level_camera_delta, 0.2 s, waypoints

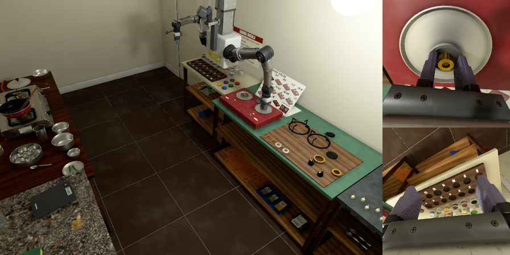R -159 1027 2707, 0 100 0, -24 0 97, 94. L 614 1281 1860, 0 100 0, -46 0 89, 32. Base. Camera 2165, -1 63 78, 100 1 0

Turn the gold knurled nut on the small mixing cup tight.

R500500500 L500500500500494500500 B500500500
